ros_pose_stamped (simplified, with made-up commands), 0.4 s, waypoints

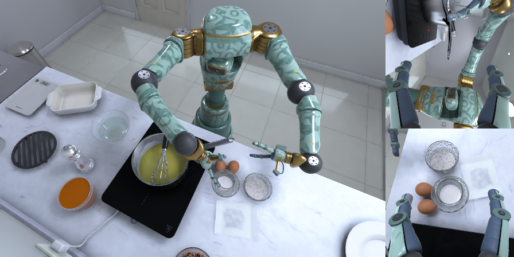R 530 -79 169, 23 64 -74, 94 -35 0, 83, tips 0 -50 96, 0 50 97. L 473 39 183, -40 -91 -12, 2 -14 99, 83, tips 0 50 96, 0 -49 97. Camera 753 -183 800, -53 3 -85, 8 100 -1
right_pose: {position: {x: 0.5300, y: -0.0788, z: 0.1691}, orientation: {x: -0.764, y: -0.533, z: -0.298, w: 0.208}}
right_gripper: {position: 0.0832}
right_thumb: {thumb_x: 0.0000, thumb_y: -0.0497, thumb_z: 0.0962}
right_index: {index_x: 0.0000, index_y: 0.0496, index_z: 0.0968}
left_pose: {position: {x: 0.4733, y: 0.0387, z: 0.1825}, orientation: {x: 0.738, y: -0.127, z: -0.158, w: 0.644}}
left_gripper: {position: 0.0832}
left_thumb: {thumb_x: 0.0000, thumb_y: 0.0496, thumb_z: 0.0961}
left_index: {index_x: 0.0000, index_y: -0.0494, index_z: 0.0966}

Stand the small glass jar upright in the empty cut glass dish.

right_pose: {position: {x: 0.5296, y: -0.0798, z: 0.1731}, orientation: {x: -0.764, y: -0.533, z: -0.298, w: 0.208}}
right_thumb: {thumb_x: 0.0000, thumb_y: -0.0493, thumb_z: 0.0961}
right_index: {index_x: 0.0000, index_y: 0.0495, index_z: 0.0969}
left_pose: {position: {x: 0.4739, y: 0.0392, z: 0.1822}, orientation: {x: 0.739, y: -0.128, z: -0.158, w: 0.643}}
left_thumb: {thumb_x: 0.0000, thumb_y: 0.0495, thumb_z: 0.0962}
left_index: {index_x: 0.0000, index_y: -0.0488, index_z: 0.0965}
